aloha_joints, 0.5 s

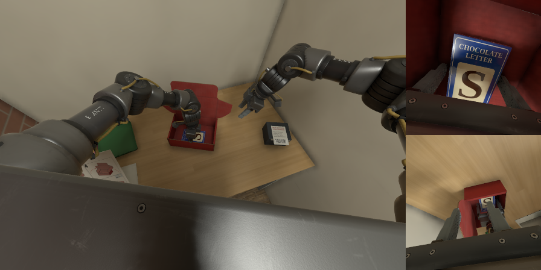R joints 84 24 -100 81 -58 8 59, 581 -107 1009, 0 38 -93, -100 0 0, 50. L joints 70 5 -120 60 -53 -3 59, 532 121 797, 0 0 -100, 100 -1 0, 98. Torso joints 886. Base. Head 8 60. Camera 116 9 1564, 49 7 -87, 14 -99 0
[1.216, 0.095, -2.096, 1.047, -0.920, -0.047, 1.025, 0.89, 1.474, 0.415, -1.753, 1.422, -1.011, 0.148, 1.028, 0.46, 0.886, 0.000, 0.000, 0.000, 0.136, 1.053]

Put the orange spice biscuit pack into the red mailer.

[1.311, 0.159, -2.063, 1.224, -0.987, -0.069, 1.102, 0.89, 1.473, 0.415, -1.753, 1.423, -1.010, 0.146, 1.029, 0.46, 0.886, 0.000, 0.000, 0.000, 0.137, 1.053]
